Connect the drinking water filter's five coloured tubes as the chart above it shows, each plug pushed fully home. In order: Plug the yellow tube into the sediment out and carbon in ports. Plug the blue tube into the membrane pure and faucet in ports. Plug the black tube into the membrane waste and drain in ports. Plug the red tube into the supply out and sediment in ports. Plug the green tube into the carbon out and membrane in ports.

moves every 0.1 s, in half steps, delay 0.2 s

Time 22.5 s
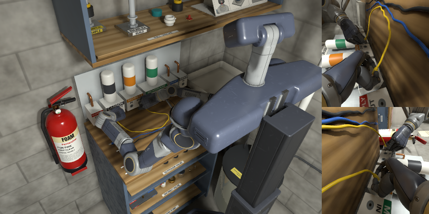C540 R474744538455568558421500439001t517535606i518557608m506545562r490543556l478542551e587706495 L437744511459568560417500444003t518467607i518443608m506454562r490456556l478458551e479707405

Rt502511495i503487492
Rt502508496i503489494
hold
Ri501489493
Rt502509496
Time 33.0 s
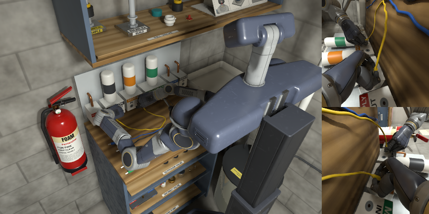C540 R471744541455568558421500439002t517534607i518556608m506545562r490543556l478542551e583702498 L434743514459569560417500444003t517466606i518443608m506454562r490456556l478458551e476704409

hold
hold
hold
hold
hold
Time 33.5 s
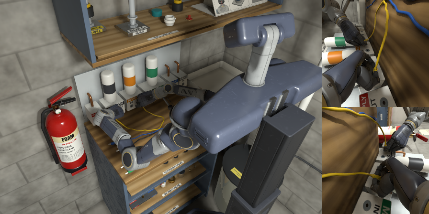C540 R470743542455568558421500439002t517534606i518556608m506545562r490543556l478542551e582702498 L434743514459569560418500443003t517466606i518443608m506454562r490456556l478458551e476704409

R505498496
R508504494
R510528498
R510550502
R510538502
R506512499
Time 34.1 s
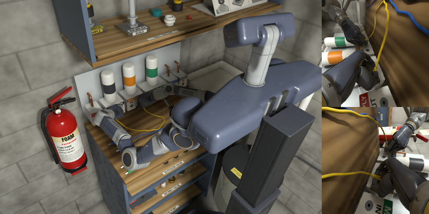C540 R471749542455568558421500439002t517534606i518556608m506545562r490543556l478542551e583703497 L434743514459569560418500443003t516466606i518443608m506454562r490456556l478458551e476704409

hold
hold
hold
hold
hold
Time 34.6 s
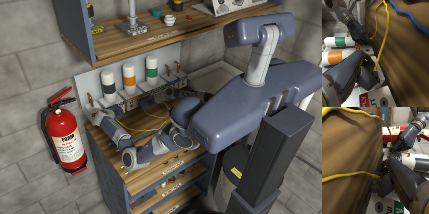C540 R472751542455568558421500439002t517534606i518557608m506545562r490543556l478542551e583703496 L434743514459569560418500443003t516466606i518443608m506454562r490456556l478458551e476704409

hold
hold
hold
hold
Lt500488494
hold
